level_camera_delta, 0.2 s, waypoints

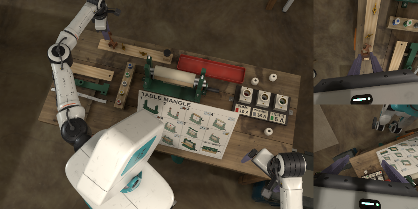R 326 1064 99, 0 100 0, -71 0 70, 128. L -285 1323 814, 0 100 0, 1 0 -100, 32. Base. Camera 2214, -3 95 31, 100 3 0

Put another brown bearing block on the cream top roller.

R499500500 L610410460500461500468 B500500500
